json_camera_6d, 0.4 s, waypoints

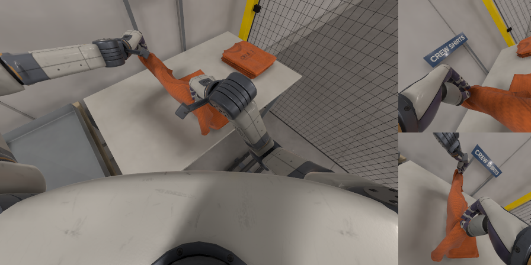R -9 -113 473, -10 24 97, -40 -90 18, 0, tips 15 45 121, 18 59 126, 3 56 125, -12 51 122, -28 53 109. L -244 -368 605, 6 -8 100, -10 99 8, 0, tips 15 -36 124, 22 -51 126, 2 -50 126, -12 -48 122, -28 -49 109. Base. Head 0 63. Camera 1513, 0 -46 -89
{"right": {"position": [-0.009, -0.113, 0.473], "rotation": [-0.909, 0.370, -0.190, -0.403, -0.898, 0.179], "gripper": 0.000, "thumb": [0.015, 0.045, 0.121], "index": [0.018, 0.059, 0.126], "middle": [0.003, 0.056, 0.125], "ring": [-0.012, 0.051, 0.122], "little": [-0.028, 0.053, 0.109]}, "left": {"position": [-0.244, -0.368, 0.605], "rotation": [0.993, 0.105, -0.057, -0.100, 0.992, 0.082], "gripper": 0.000, "thumb": [0.015, -0.036, 0.124], "index": [0.022, -0.051, 0.126], "middle": [0.002, -0.050, 0.126], "ring": [-0.012, -0.048, 0.122], "little": [-0.028, -0.049, 0.109]}, "base": [0.000, 0.000, 0.000], "head": [0.002, 1.101]}

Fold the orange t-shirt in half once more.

{"right": {"position": [-0.006, -0.115, 0.475], "rotation": [-0.909, 0.368, -0.197, -0.401, -0.899, 0.174], "gripper": 0.000, "thumb": [0.019, 0.070, 0.108], "index": [0.020, 0.039, 0.117], "middle": [0.004, 0.047, 0.121], "ring": [-0.012, 0.052, 0.122], "little": [-0.028, 0.054, 0.109]}, "left": {"position": [-0.241, -0.370, 0.607], "rotation": [0.992, 0.114, -0.050, -0.110, 0.991, 0.083], "gripper": 0.000, "thumb": [0.019, -0.072, 0.106], "index": [0.019, -0.029, 0.116], "middle": [0.005, -0.039, 0.119], "ring": [-0.012, -0.047, 0.121], "little": [-0.028, -0.049, 0.109]}, "base": [0.002, -0.002, 0.000], "head": [0.000, 1.098]}
